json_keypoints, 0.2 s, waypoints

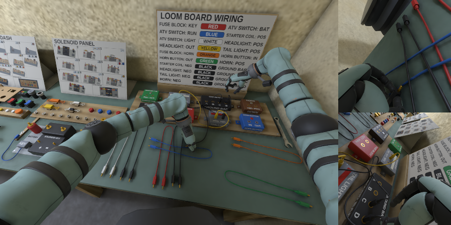R 625 -339 122, 5 -3 -100, 45 89 0, 12, tips 13 22 104, 12 57 105, 5 36 62. L 410 -116 0, 7 -23 -97, 95 31 0, 1, tips 14 -31 91, 15 -53 91, 5 -36 62. Base. Head -3 43. Camera 123 -7 544, 67 -4 -75, -5 -100 0
{"right": {"points": [619.3, -335.6, 241.9, 618.3, -352.9, 122.1, 632.7, -324.5, 122.1], "thumb": [13.1, 22.3, 104.2], "index": [12.4, 57.1, 105.4], "middle": [5.5, 36.5, 62.3]}, "left": {"points": [401.9, -88.6, 116.0, 420.4, -112.7, -0.5, 400.2, -119.3, -0.4], "thumb": [14.4, -30.8, 90.6], "index": [14.8, -53.1, 90.8], "middle": [5.3, -36.3, 62.1]}, "base": [0.0, 0.0, 0.000], "head": [-0.052, 0.748]}

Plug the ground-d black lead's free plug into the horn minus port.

{"right": {"points": [618.6, -335.4, 241.2, 617.4, -353.3, 121.4, 632.4, -324.0, 121.4], "thumb": [12.9, 22.4, 104.2], "index": [12.3, 56.8, 105.4], "middle": [5.3, 36.7, 63.4]}, "left": {"points": [402.8, -88.0, 113.9, 421.0, -112.4, -2.6, 401.8, -118.4, -2.6], "thumb": [15.4, -36.9, 86.5], "index": [15.9, -44.9, 87.4], "middle": [5.3, -36.3, 59.1]}, "base": [0.1, 0.4, 0.000]}
